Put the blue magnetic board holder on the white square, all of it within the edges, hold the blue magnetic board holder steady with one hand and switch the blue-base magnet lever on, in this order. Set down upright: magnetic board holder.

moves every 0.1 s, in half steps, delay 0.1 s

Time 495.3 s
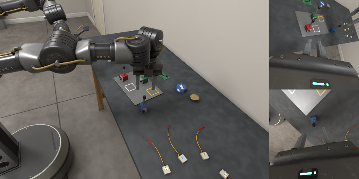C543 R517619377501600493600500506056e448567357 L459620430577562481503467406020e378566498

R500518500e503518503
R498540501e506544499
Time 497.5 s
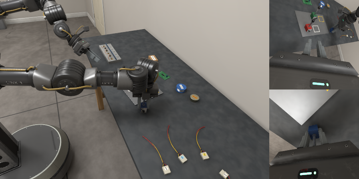C543 R517648378500600493600500505029e449590359 L459621430577561481505464407020e378568499

R482474539500528500500 L507510497474482496500
R483484545500534500500 L511512495470480496500
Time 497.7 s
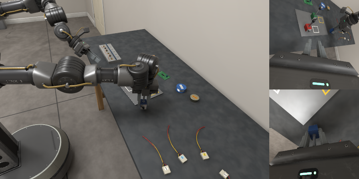C543 R516646380499600493600501500029e449589359 L460622430578559481508459409020e378570500

R483494545500536500500 L511514495469482494500
R483498545500536500500e492530530 L511512495469482494500
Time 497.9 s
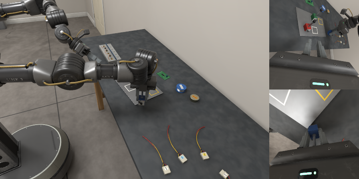C543 R514644384499600493599500488029e449588362 L461623429581556480514449415020e379574500

R483498545500534500500e484574547 L508510494469482494500
R481500541500536500500e477586550 L508510494467484495500
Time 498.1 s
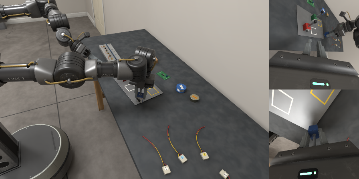C543 R513644389498600493597500475029e448590365 L462624429583552480519440422020e378579501

R480502542500536500500e475568546 L509512496467484495500
R480502544500536500500e479544540 L509512496468484497500
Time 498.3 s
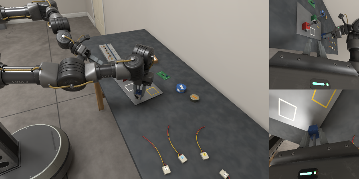C543 R511644394497600494593501463029e446600370 L463626428585548479522431431020e378584502

R481502546500536500500e480534538 L508512494467486495500
R485502544498534501500e482528532 L508512494467486495500
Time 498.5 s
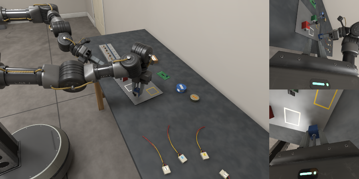C543 R509644398496600494587501450029e443605375 L464627428587545478525423442020e378589503

R484500547499534498500 L509512496467486495500
R482500548499534498500 L511512495465488496500
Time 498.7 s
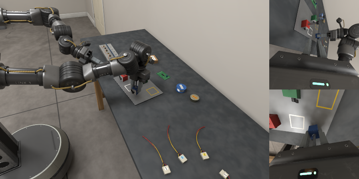C543 R507645404494600495578501437029e441609380 L466629427589540478527415456020e376597503

R480500544500536500500 L509512496465488496500
R481502541500534500500 L508512494465488496500
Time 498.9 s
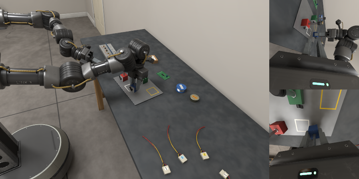C543 R506645408495600495572500430029e440610381 L467630427590537477528411465020e376599503

R484502538499530498500 L508510494467490495500
R489500529499522498500 L506508495474492496500
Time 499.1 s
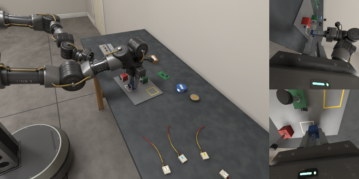C543 R503646413494600496560501420029e438611385 L468631426592532477528406481020e374606503

R493498519500514500500 L505506498481494498500
L501502497488498499500
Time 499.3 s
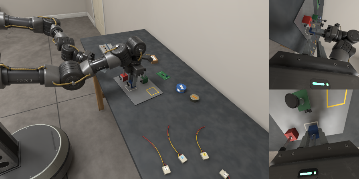C543 R502646416494600496555500416029e437611386 L469632426593530476528405488020e374608503

R496496502500502500500 L499500498
hold
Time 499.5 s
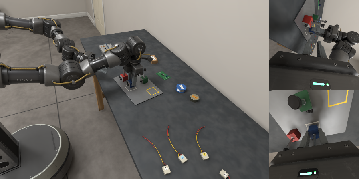C543 R502646417494600497553500415029e437611386 L469633425593528476527404493020e374610502

R498498501
R500498500
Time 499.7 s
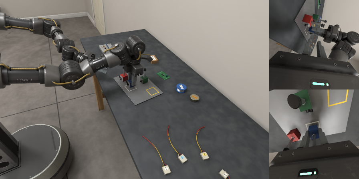C543 R502646417494600497552500415029e437611386 L469633425593528476527404493020e374610502

hold
L499498498
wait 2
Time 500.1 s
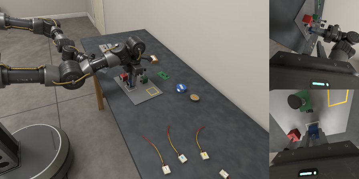C543 R502646417494600497552500415029e437611386 L469632425593528476527404493020e374610502

L497500499
hold
hold
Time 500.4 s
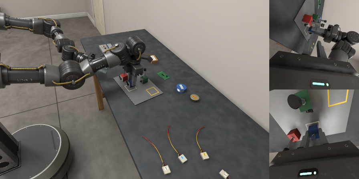C543 R502646417494600497552500415029e437611386 L469632425593528476527404493020e374610502

R498506501
R496514502
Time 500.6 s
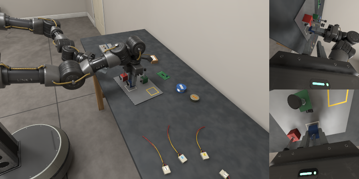C543 R502646417494600497552500415029e437611386 L469632425593528476527404493020e374610502

R496516502
R498510501
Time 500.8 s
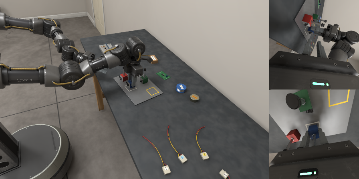C543 R502647417494600497552500415029e437612386 L469632425593528476527404493020e374610502

hold
hold
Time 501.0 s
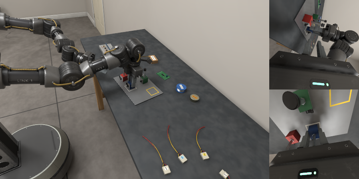C543 R502649417494600497552500415029e437613386 L469632425593528476527404493020e374610502

hold
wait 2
L515508493
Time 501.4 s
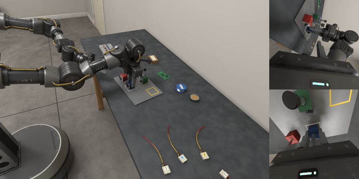C543 R502649417494600497552500415029e437613386 L469632425593528476527404493020e374610502

L534518487e515500469
L558532478e522504446
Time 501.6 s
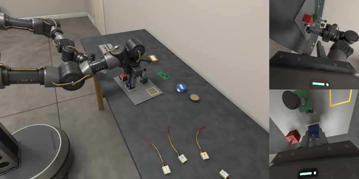C543 R501649417494600496552500415029e437613386 L471634424593528476527404493020e375610499

L574540473e526510427
L578540473e523512419
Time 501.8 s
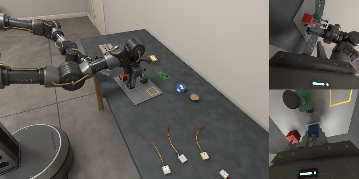C543 R501649417494600497552500415029e437613386 L476636423593528476527404493020e376610496

L573532476e523508415
L556522483
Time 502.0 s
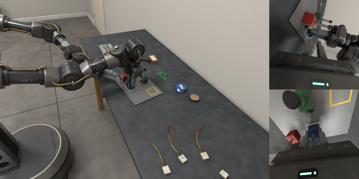C543 R501649417494600497552500415029e437613386 L484640420593528476527404493020e379611487

L540514486
L526506490
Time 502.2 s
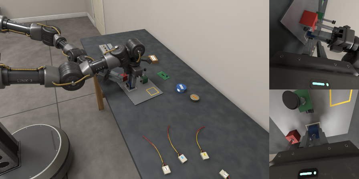C543 R502649417494600497552500415029e437613386 L491643418593528475527404493020e381612479

L517500488
L509496487
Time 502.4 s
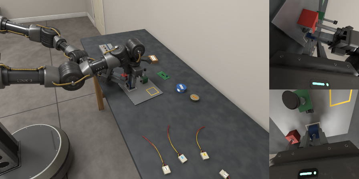C543 R502649417494600497552500415029e437613386 L494644416593528475527404493020e382612474

L508492488
L510490484
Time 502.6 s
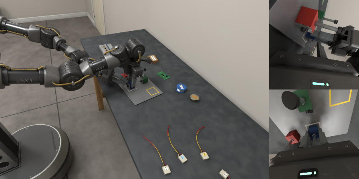C543 R502649417494600496552500415029e437613386 L495644415593528476527404493020e382612473

L511492482499500498500
L511494482
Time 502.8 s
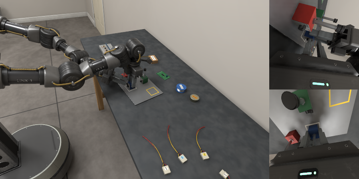C543 R502649416494600496553500415029e437613386 L496642414593528476527404493020e382611470

L511496482
L510496484500500500500
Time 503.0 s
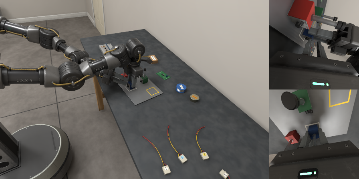C543 R502649416494600497553500415029e437613386 L496642413593527476527404493020e382611469

L508496488
L504498494
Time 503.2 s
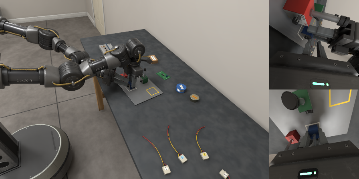C543 R502649417494600497552500415029e437613386 L498642411593528476527404493020e383610466

L499498498
L486496504
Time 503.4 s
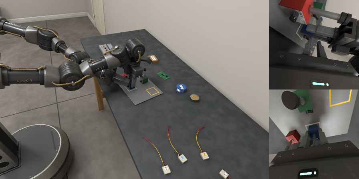C543 R502649417494600497552500415029e437613386 L498641410593528476527404493020e383610464

L472492511
L456488515
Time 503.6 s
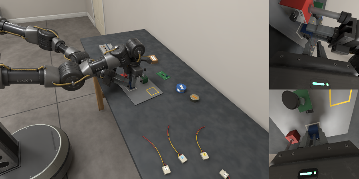C543 R502649417494600497552500415029e437613386 L497641410593528476527404493020e383610466

L449486519
L455488516
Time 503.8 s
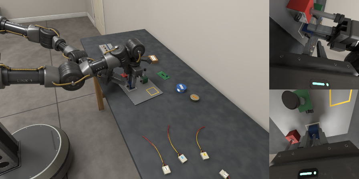C543 R502649417494600497552500415029e437613386 L493640412593528476527404493020e382611472

L472492511
L486496504
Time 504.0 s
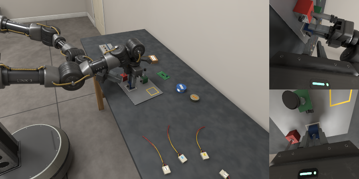C543 R501649417494600496552500415029e437613386 L488639414593527476527404493020e381611479

hold
hold
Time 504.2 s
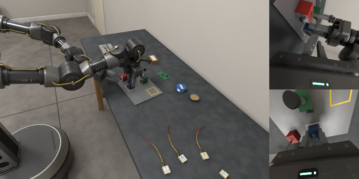C543 R501649417494600497552500415029e437613386 L486638414593527476527404493020e380611481

hold
hold
R500502500500500500524
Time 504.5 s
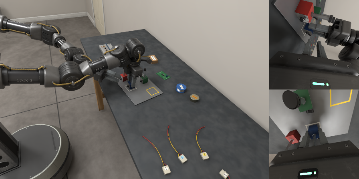C543 R501649417494600497552500415029e437613386 L486638414593527476527404493020e380611481

hold
hold
